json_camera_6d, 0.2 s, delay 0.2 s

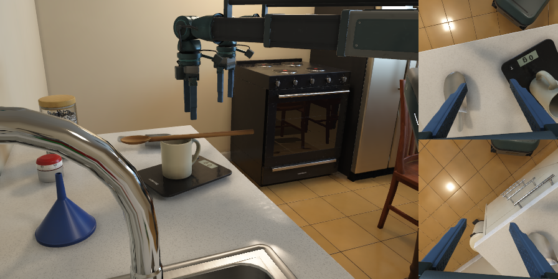R 57 -153 1258, -1 95 33, -42 29 -86, 80. L -56 -83 1058, 0 95 33, 25 32 -92, 80. Camera 1322, 0 -94 -33
{"right": {"position": [0.057, -0.153, 1.258], "rotation": [0.907, 0.145, -0.396, -0.421, 0.293, -0.858], "gripper": 0.080}, "left": {"position": [-0.056, -0.083, 1.058], "rotation": [0.969, -0.081, 0.234, 0.247, 0.315, -0.916], "gripper": 0.080}}

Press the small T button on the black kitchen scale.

{"done": true}
